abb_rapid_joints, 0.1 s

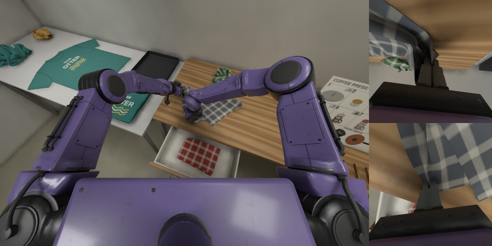R joints 105 8 42 90 97 54 39, 479 -44 864, 1 0 -100, 25 -97 0, 3. L joints 100 -3 19 62 -101 17 51, 693 5 902, 53 -55 -64, 72 69 0, 6. Torso joints 824. Base. Head 0 62. Camera 114 0 1522, 47 0 -88, 0 -100 0
T_ROB_R: MoveAbsJ [105.2,7.5,42.3,89.9,96.8,53.7,38.6], vmax, fine, tool0;
T_ROB_R: g_MoveTo 2.7;
T_ROB_L: MoveAbsJ [100.3,-2.9,19.3,61.7,-100.6,17.5,51.0], vmax, fine, tool0;
T_ROB_L: g_MoveTo 6.3;
Set_torso [823.7];
Set_base [0.0,0.0,0.0];
Set_head [0.1,62.0];

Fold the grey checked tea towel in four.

T_ROB_R: MoveAbsJ [105.0,7.5,42.2,89.7,96.7,53.6,38.5], vmax, fine, tool0;
T_ROB_R: g_MoveTo 4.5;
T_ROB_L: MoveAbsJ [100.3,-3.1,19.1,61.4,-100.9,17.6,51.4], vmax, fine, tool0;
T_ROB_L: g_MoveTo 0.0;
